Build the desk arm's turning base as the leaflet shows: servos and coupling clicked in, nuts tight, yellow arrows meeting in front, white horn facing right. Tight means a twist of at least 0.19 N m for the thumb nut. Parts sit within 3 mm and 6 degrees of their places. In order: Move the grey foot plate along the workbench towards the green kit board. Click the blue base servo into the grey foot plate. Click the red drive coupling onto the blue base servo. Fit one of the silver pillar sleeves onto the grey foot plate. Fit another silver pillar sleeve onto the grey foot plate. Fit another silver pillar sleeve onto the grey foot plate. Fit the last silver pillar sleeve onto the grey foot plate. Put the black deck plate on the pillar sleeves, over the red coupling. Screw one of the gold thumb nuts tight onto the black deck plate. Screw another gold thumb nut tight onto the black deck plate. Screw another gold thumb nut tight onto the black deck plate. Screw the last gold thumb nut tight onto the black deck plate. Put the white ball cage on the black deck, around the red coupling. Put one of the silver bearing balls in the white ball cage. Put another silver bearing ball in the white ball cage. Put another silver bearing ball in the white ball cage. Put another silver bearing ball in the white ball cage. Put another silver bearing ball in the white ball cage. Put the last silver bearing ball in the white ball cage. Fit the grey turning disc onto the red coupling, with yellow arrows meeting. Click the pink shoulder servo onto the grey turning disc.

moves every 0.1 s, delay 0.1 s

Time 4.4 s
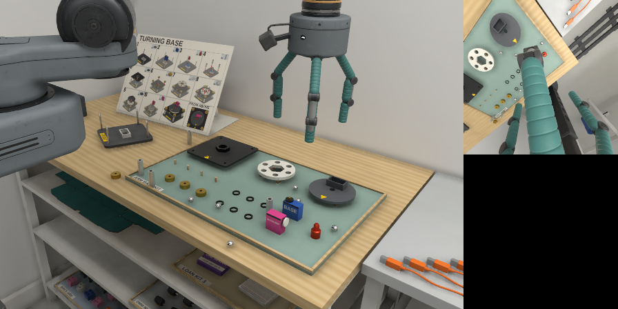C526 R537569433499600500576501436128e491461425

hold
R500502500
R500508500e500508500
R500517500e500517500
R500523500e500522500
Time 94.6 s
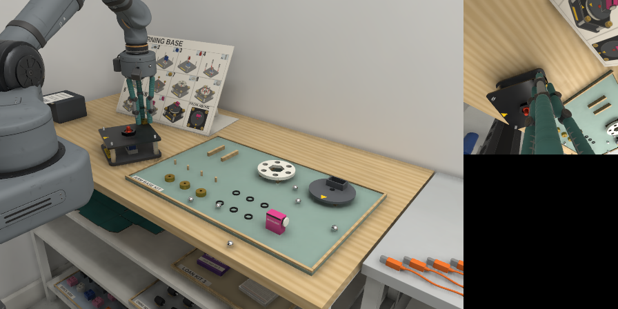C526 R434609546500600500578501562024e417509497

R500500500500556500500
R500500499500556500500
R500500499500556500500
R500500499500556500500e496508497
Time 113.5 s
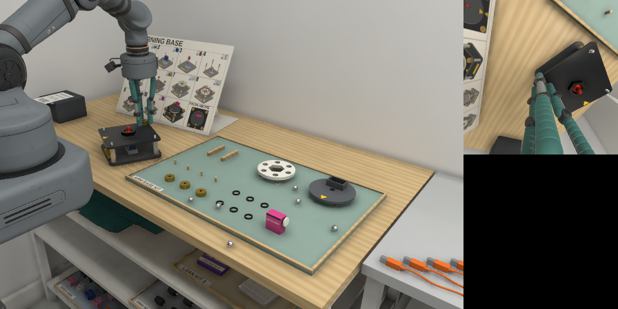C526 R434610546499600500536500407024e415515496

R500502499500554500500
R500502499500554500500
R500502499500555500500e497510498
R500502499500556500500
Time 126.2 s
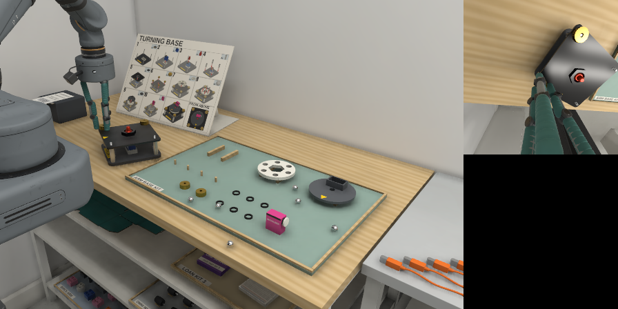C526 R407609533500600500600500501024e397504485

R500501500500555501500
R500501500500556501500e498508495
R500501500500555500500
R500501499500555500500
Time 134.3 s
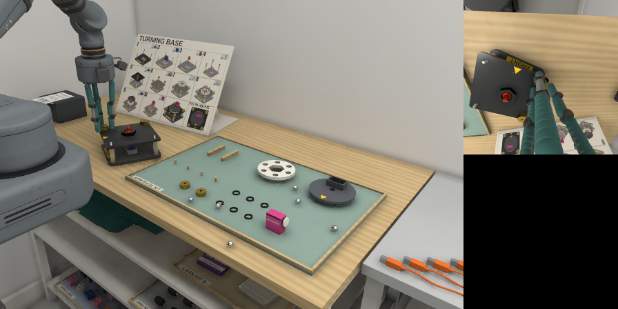C526 R407609533500600500403500477034e396507483

R500501501500444500500
R500500501500444500500
R500500500500444500500
R500500500500445500500
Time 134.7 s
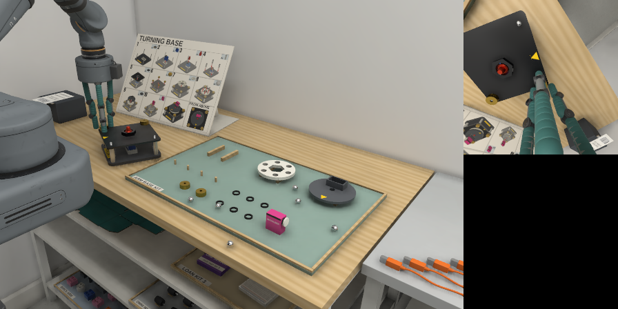C526 R407609533499600500452500412033e397505485

R500500500500445500500e501499501
R500500500500445500500
R500500500500444500500
R500500500500444500500
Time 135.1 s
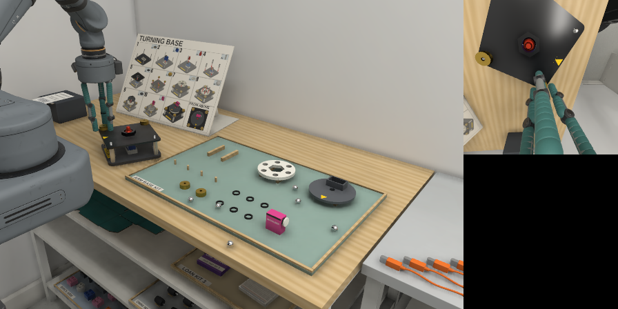C526 R407609533499600500532500405033e397504486

R500500500500444500500
R500500500500445500500
R500500500500445500500
R500500500500444500500
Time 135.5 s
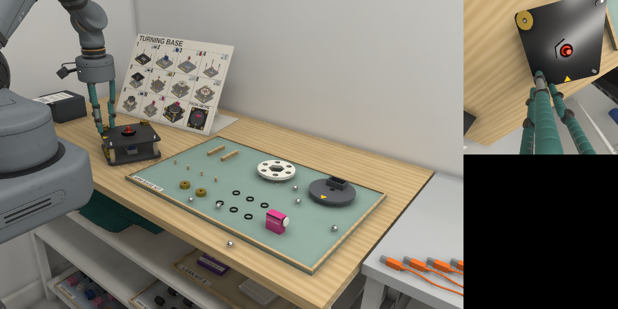C526 R407609533499600500591501459033e399501487

R500500500500444500500e501499501
R500500500500445500500
R500500500500445500500
R500500500500445500500
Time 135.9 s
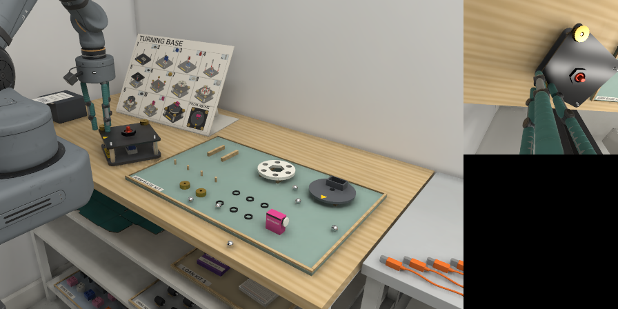C526 R407609533499600500592501540033e399500488

R500500500500445500500
R500499500500445500500
R500499500500444499500
R500501500500445499500
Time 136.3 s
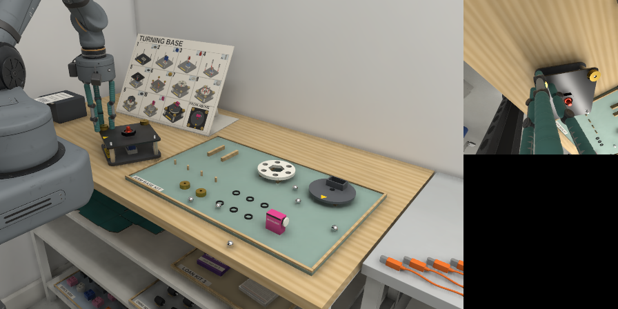C526 R407609533500600500533500595033e401498489

R500500500500445500500e502498501
R500500500500445500500
R499500500500444500500
R500500500500444500500
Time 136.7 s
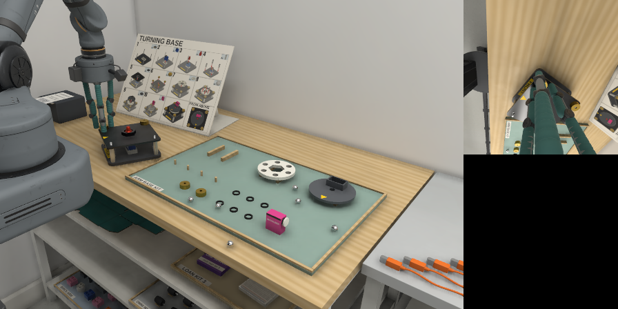C526 R407609533500600500452500588033e402497490

R501500500500448500486
R500500500500466500500
R500500500500485500500
hold
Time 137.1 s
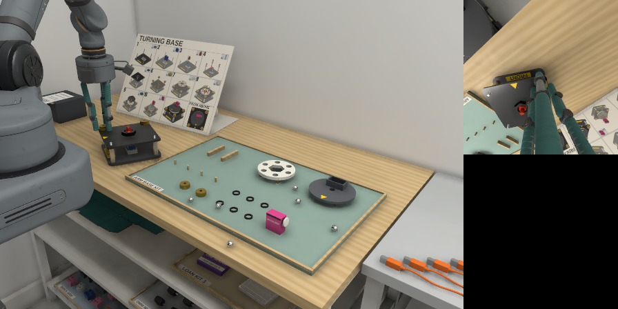C526 R407609533499600500415499552025e404496491

hold
hold
hold
R500500500500523500500
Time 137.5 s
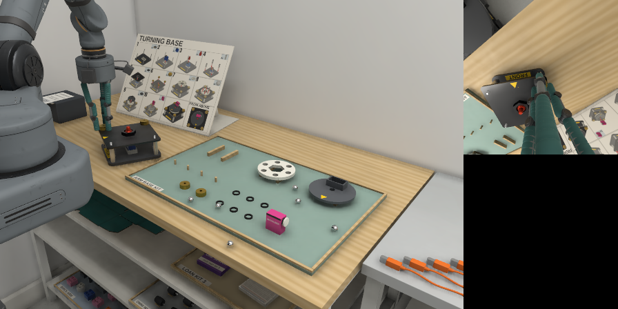C526 R407609533499600500415499552024e404496491

R500500500500546500500e494504497
R500500500500555500500
R500500500500556500500
R500500500500556501500
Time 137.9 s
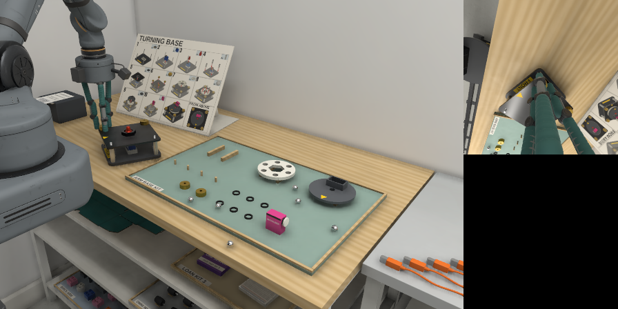C526 R407609533500600500473500596024e402497490

R500500500500556501500
R500500500500555500500
R500500500500556500500
R500500500500556501500e496505495
